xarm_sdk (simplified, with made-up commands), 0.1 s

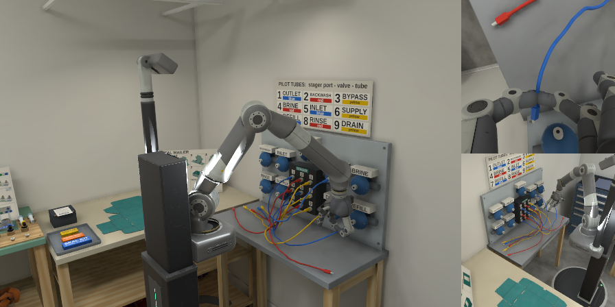R 549 -266 129, 16 9 -98, 24 96 13, 0, tips 0 -12 157, 30 95 176, 0 7 160, -30 95 176. Base. Camera -611 -1155 810, 56 80 -23, 81 -58 -4
arm.set_servo_cartesian([548.6, -266.5, 129.3, 172.5, 7.8, 164.8])
arm.set_gripper_position(0)
arm.move_thumb(0.0, -11.8, 157.2)
arm.move_index(30.3, 95.1, 176.2)
arm.move_middle(0.0, 6.6, 159.9)
arm.move_ring(-30.3, 94.7, 176.0)
base.move(0.0, 0.0, 0.0)

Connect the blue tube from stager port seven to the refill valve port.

arm.set_servo_cartesian([555.1, -261.7, 133.3, 171.8, 9.2, 173.2])
arm.move_thumb(0.0, -0.2, 150.6)
arm.move_index(30.3, 94.9, 176.1)
arm.move_middle(0.0, -13.4, 146.6)
arm.move_ring(-30.3, 94.7, 175.7)
base.move(0.2, 0.0, 0.0)
